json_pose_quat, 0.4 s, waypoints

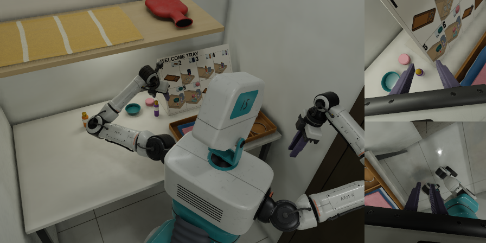R 372 -166 197, -7 13 -99, -88 -47 0, 25. L 396 507 131, 51 14 -85, 27 -96 1, 61. Base. Camera -537 -228 1085, 61 39 -69, 57 -82 3
{"right": {"position": [0.372, -0.166, 0.197], "rotation": [0.038, -0.856, 0.511, 0.065], "gripper": 0.025}, "left": {"position": [0.396, 0.507, 0.131], "rotation": [0.034, -0.953, -0.133, -0.271], "gripper": 0.061}, "base": [0.000, 0.000, 0.000]}

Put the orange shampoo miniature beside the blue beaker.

{"right": {"rotation": [0.038, -0.856, 0.511, 0.064]}, "left": {"position": [0.323, 0.646, 0.123], "rotation": [0.061, -0.936, -0.210, -0.275]}}
